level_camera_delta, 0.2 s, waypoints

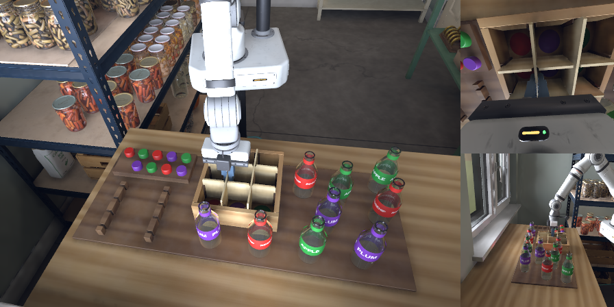R -38 627 506, 0 100 0, 98 0 -18, 3. Camera 702, -4 73 69, 100 5 0

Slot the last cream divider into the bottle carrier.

R500500500500500500538
